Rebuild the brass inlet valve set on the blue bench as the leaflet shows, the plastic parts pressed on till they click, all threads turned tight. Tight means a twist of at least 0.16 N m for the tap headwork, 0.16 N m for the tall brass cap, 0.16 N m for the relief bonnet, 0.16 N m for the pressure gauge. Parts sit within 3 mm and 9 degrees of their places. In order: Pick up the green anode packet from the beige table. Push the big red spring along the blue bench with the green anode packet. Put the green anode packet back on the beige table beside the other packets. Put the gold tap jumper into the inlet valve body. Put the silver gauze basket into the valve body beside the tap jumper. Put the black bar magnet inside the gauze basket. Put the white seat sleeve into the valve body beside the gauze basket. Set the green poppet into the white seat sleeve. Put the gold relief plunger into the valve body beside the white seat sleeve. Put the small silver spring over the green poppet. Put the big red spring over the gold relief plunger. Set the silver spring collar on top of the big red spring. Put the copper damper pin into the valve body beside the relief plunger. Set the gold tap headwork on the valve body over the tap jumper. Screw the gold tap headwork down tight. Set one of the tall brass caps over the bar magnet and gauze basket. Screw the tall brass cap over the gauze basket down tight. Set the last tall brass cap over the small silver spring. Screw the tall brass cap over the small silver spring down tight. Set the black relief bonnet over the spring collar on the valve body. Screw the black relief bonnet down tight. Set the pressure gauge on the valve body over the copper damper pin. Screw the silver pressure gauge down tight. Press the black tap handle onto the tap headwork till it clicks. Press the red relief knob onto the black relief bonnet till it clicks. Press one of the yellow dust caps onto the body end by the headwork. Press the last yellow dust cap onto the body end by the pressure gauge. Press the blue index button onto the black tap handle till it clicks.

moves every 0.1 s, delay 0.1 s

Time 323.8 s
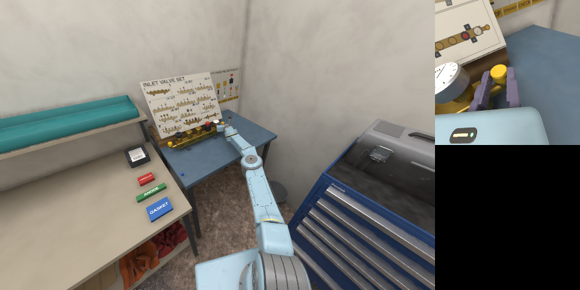C539 R511643500478510597597500522026e543630372 E487538

R499500501500500500504
hold
hold
hold
hold
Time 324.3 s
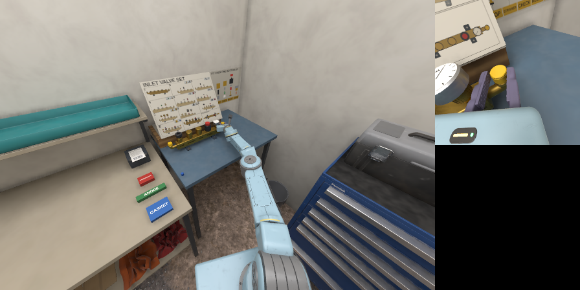C539 R511643501478510597597500522030e542630372 E487538

R500500499
R502499494
R503499487
R504498481e543486496
R504497476e544486494
R504497471499500500504
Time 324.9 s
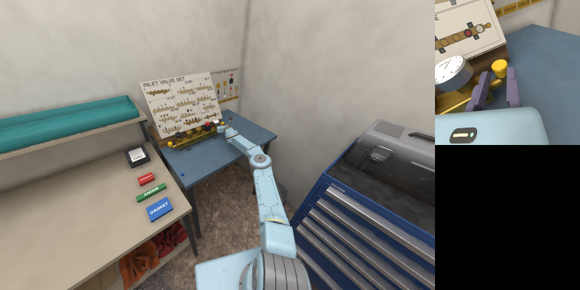C539 R512643496478510597597500522030e555627371 E487538

R495499466496499499500
R483500461493497497500
R475503458490496496500
R473505458489496496500
R471505457489496495500
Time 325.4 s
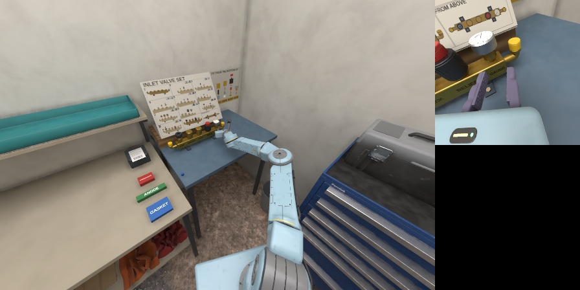C539 R507643476475520595597498526034e572614367 E487538

R471505457488496495500
R472504457488496496500
R471504457489496496500
R471504457489495496500
R470504457488495496500
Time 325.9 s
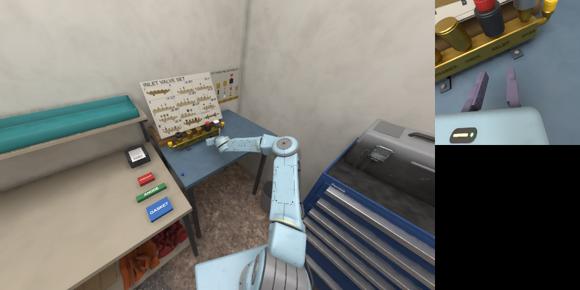C539 R493646452470540587594496534034e571596364 E487538

R470504456488496495500
R470504456489496495500
R470503456489496496500
R471503456488496496500
R470504455488496495500e475477493
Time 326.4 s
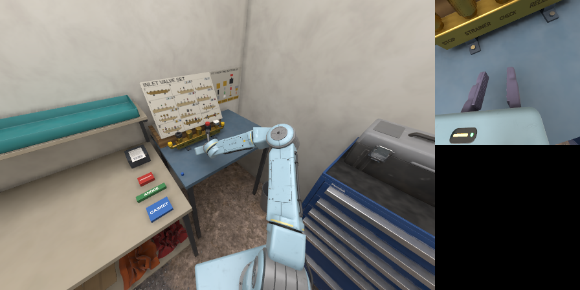C539 R478648428468559574591496542034e561580360 E487538

R471504456489496496500
R472504457489496496500
R472503456489495496500
R472504455489495495500e474486493
R473504456489496495500e475491495
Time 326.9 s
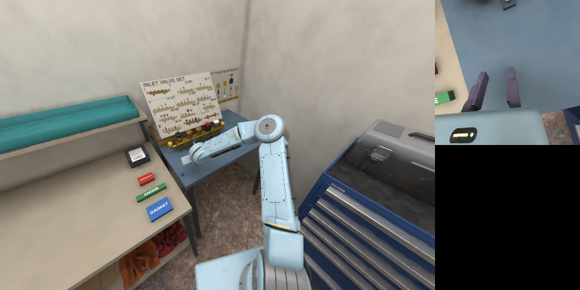C539 R463650404469576557586498550034e547569356 E487538

R477506465491497497500
R485509477494498498500
R494508489496499499500
hold
R500500500
